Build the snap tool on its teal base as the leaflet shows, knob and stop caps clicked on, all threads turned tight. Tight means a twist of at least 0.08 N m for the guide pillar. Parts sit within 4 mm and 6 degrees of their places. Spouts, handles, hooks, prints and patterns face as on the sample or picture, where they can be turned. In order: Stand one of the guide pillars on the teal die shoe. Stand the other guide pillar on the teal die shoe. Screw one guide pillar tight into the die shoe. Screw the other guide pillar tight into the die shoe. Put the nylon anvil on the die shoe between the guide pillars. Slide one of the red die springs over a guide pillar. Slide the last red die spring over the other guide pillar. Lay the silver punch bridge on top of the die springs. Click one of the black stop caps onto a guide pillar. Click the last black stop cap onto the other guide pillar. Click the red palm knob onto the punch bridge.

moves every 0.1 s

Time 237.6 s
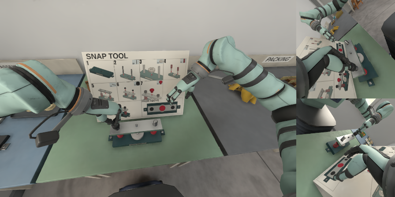C550 R535576316500600500407500463067t512499604i518579606m504579605e610557285 L476575288500600500407500463000t512464604i518458605m503460605e385551265

L499506499t501495499i500504499m500501500
L499508499t501491497i499506498m500502499
L499510499t502489496i499507497
L499511500m500502499
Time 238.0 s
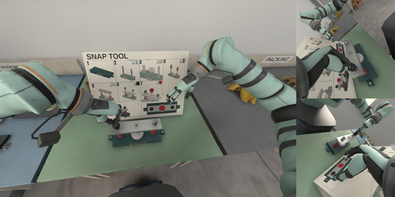C549 R535577316500600500407500463067t512499604i518579606m504579605e610557286 L476575289500600501407501463000t512464604i518458605m503460604e385551265

L499512500
hold
hold
hold
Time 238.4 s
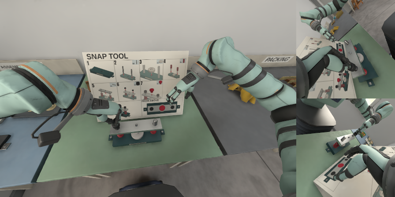C549 R535577317500600500407500463067t512499604i518579606m504579605e609557286 L476575289500600501407501463000t512464604i518458605m503460604e385551265

R501498500t500503500i500498500m500497500 L499511500
R509499499502502501500t500508500i500492500m500491500 L499505500
R520500499505505502500t500503500i499500500m500499500 L499496500t502490496
R533502502507506503500t501506500i500497500m500499500 L499487500t501498499i500500499m500495501
